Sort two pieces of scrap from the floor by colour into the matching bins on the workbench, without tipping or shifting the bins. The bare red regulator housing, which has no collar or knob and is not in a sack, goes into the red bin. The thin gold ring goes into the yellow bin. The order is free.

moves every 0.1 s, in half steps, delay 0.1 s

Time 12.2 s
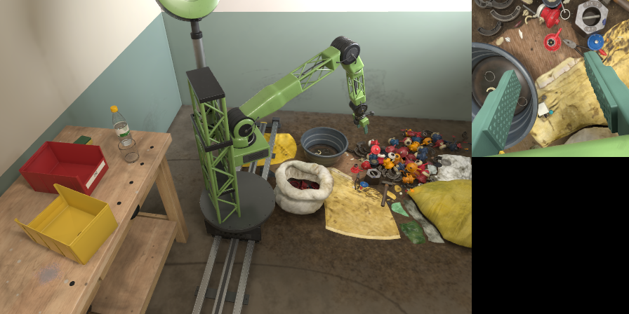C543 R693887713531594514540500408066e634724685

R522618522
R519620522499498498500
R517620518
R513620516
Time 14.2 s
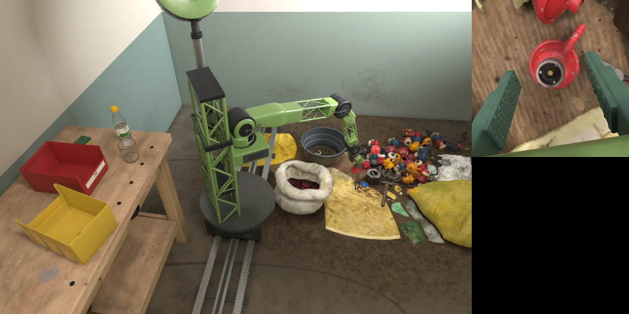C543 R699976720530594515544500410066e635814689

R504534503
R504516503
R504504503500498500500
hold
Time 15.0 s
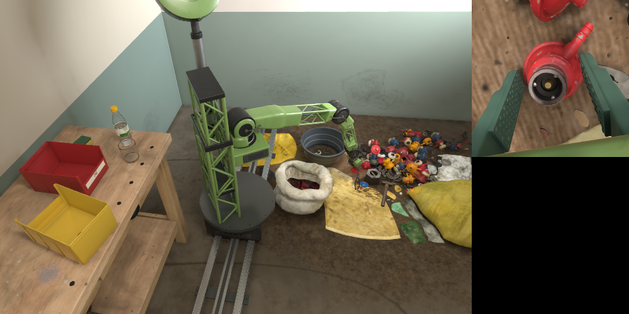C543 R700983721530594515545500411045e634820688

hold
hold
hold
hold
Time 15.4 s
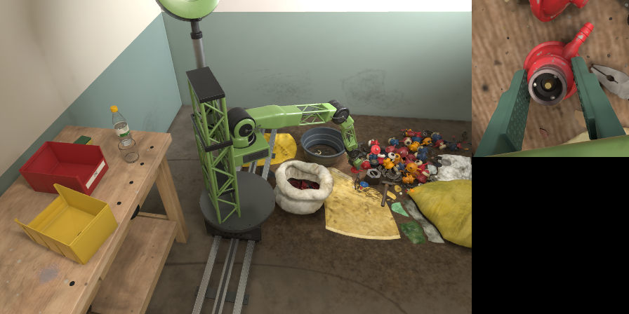C543 R700983721530594515545500411041e634820688

hold
hold
R500478500
R500450500500502500500
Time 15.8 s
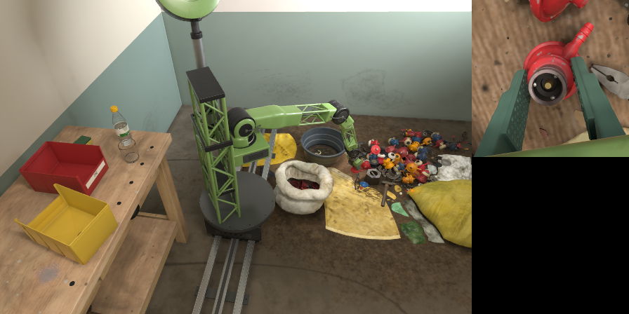C543 R699981720530594515545500411041e634818688

R503420501500504500500
R498404497500504500500
R498392497500504500500
R497388495
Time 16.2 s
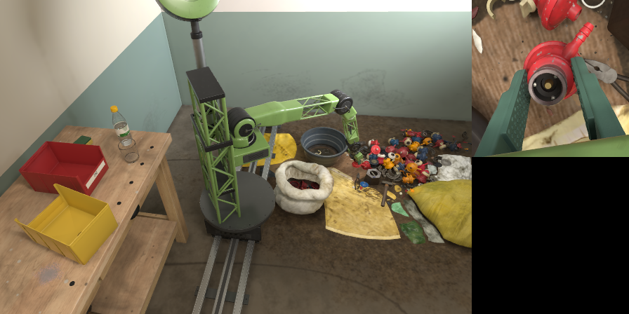C543 R700961721532594514542500409041e638796691

R495388491500504500500
R496386489500504500500
R495388487
R494388485499502503500
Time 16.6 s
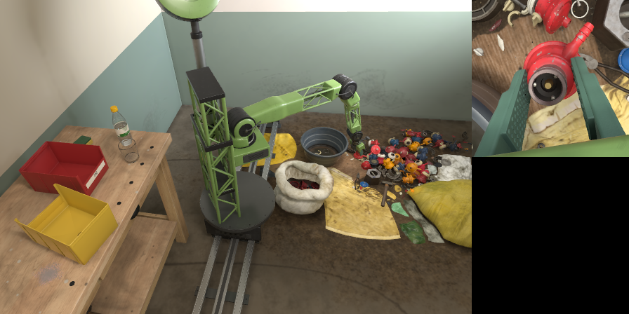C543 R699936718532594514540499408041e639770691

R493390483499504503500
R492390482
R488390479500502500500
R489390476
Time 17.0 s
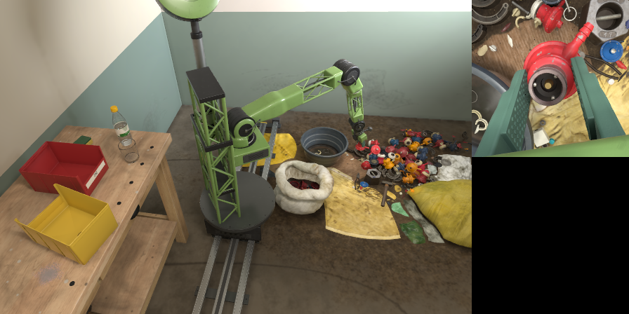C543 R697912714532594513538500408041e638745688

R488392475500502500500
R486392471
R486392471501502502500
R488392470
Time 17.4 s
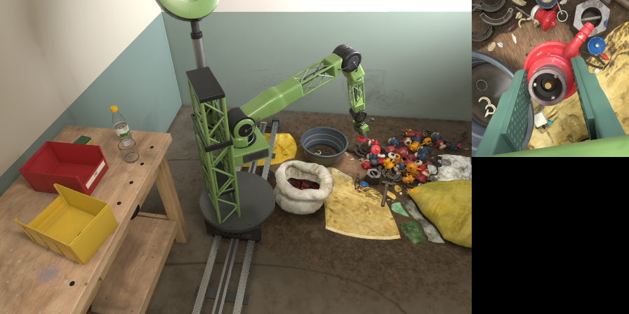C543 R694888709532594513537500407041e634721683

R488392470
R486392471500498500500
R486394471
R486394471
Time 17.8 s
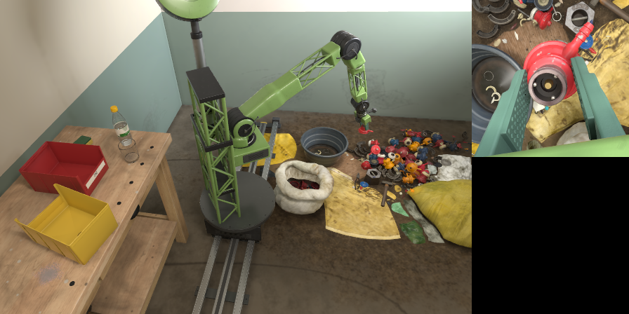C543 R691864702532594513537500407041e627699676

R486396471500498500500
R487398473
R488404475500498500500
R487408477
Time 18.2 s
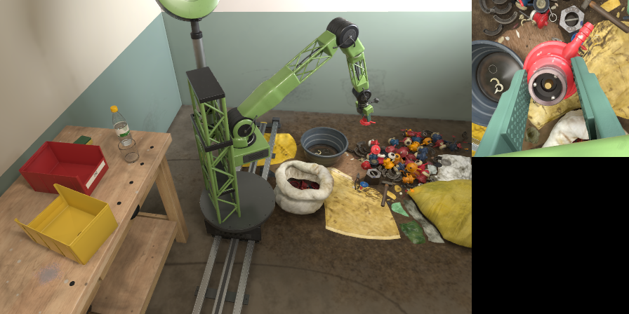C543 R688841696532594513539500408041e619679668

R489406476500498500500
R487400473
R486394471500498500500
R487392473
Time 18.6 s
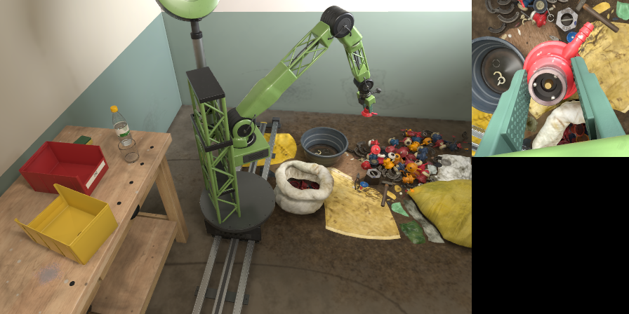C543 R685819690532594514540500408041e608662660

R487394473
R487394473
R486394471500498500500
R486392471
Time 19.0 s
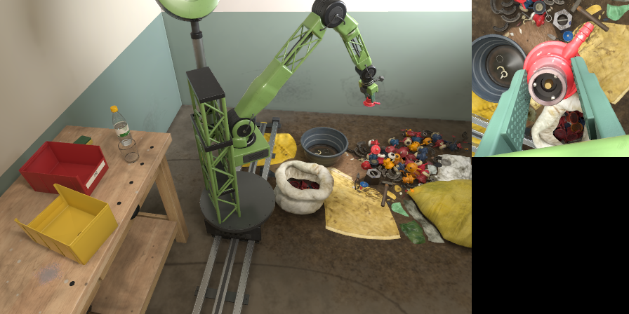C543 R682795684532594514541500409041e594646652

R487394473
R487394473
R486394471
R486392471
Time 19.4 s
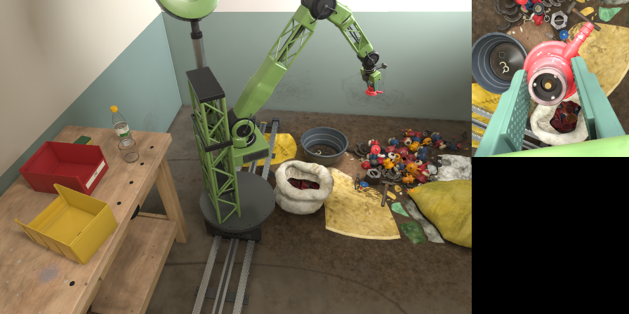C543 R679771678532594514541500409041e579632644

R487392473
R487394473
R487394473500502500500
R486394471
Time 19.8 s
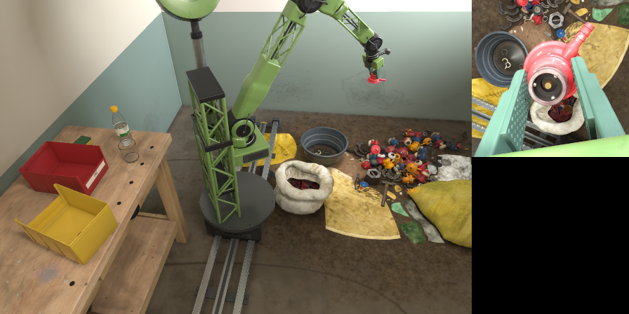C543 R676748671532594514540500409041e564622637

R487394473
R487394473
R488400475500502500500
R487412477
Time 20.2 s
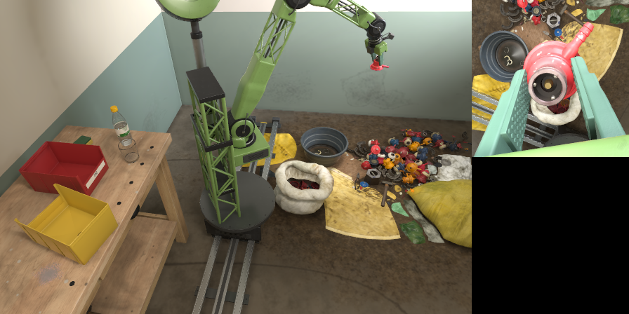C543 R673724665532594514540500408041e551616631

R493440483
R498474492
hold
hold
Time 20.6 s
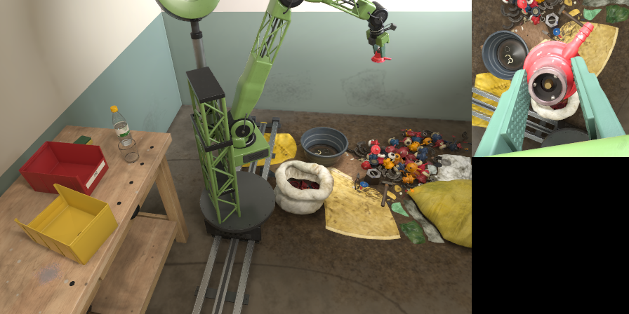C543 R672716663532594514539500408041e548614629

hold
B500500499
B500500496
B500500492
B500500488
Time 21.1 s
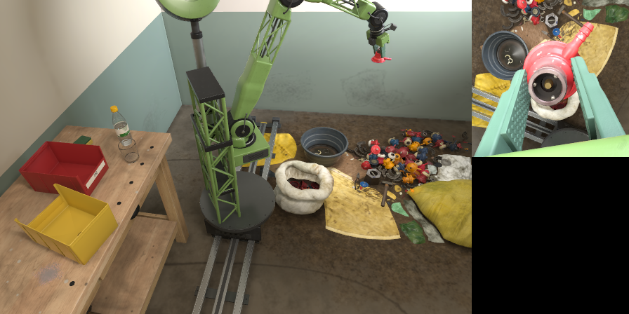C543 R673716661533594514539500408041e548614629

B500500485
B500500481
B500500477
B500500473
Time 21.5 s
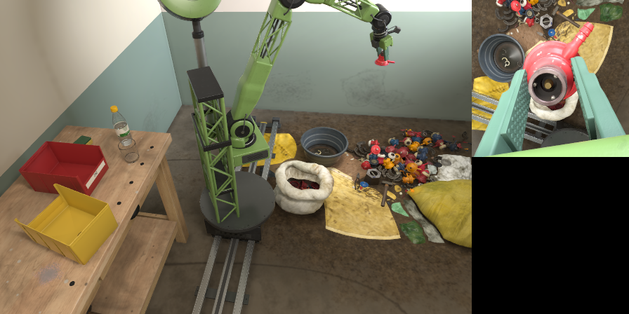C543 R675716651533594512534500406041e549614624

B500500469
B500500465
B500500462
B500500458
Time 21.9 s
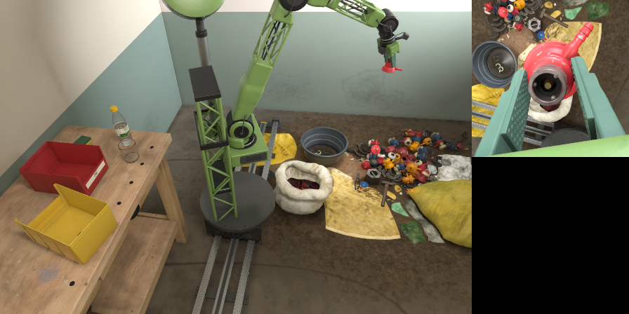C543 R678716630534594509524500403041e550614616

B500500455
B500500452
B500500448
B500500445
